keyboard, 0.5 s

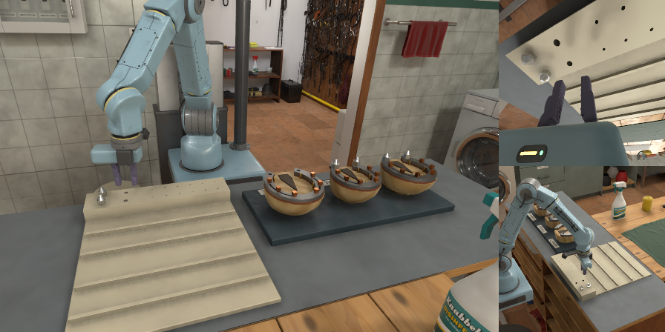R -270 385 697, -1 100 1, 99 1 12, 26. Base. Camera 486, 1 44 90, 100 -3 0

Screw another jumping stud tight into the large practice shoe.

> a58 f14 s10 q10
